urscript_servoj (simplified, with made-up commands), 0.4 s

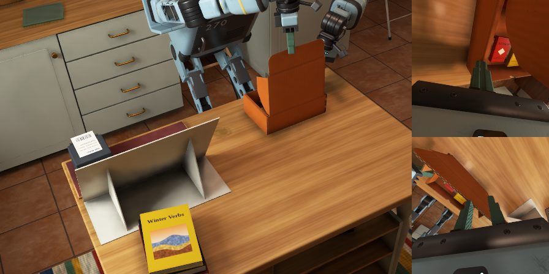R joints 143 4 -81 54 95 -104 -9, 614 -29 317, 13 1 -99, 86 -50 11, 30. L joints 118 46 -88 107 99 -67 59, 505 128 88, 1 -43 -90, 0 -90 43, 0. Torso joints 316. Base. Camera 1814 -822 1163, -71 28 -64, 43 90 -9
right: servoj([2.4895, 0.0644, -1.4193, 0.9364, 1.6520, -1.8205, -0.1537])
right: rq_move(185)
left: servoj([2.0624, 0.8101, -1.5351, 1.8760, 1.7297, -1.1710, 1.0229])
left: rq_move(255)
set_torso([0.316])
set_base([0.000, 0.000, 0.0000])

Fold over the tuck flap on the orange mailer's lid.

right: servoj([2.4623, 0.1030, -1.4497, 1.0036, 1.7475, -1.8620, -0.1093])
right: rq_move(116)
left: servoj([2.0929, 0.8027, -1.5730, 1.8644, 1.7448, -1.1632, 1.0188])
set_torso([0.311])
set_base([0.000, 0.000, -0.0002])
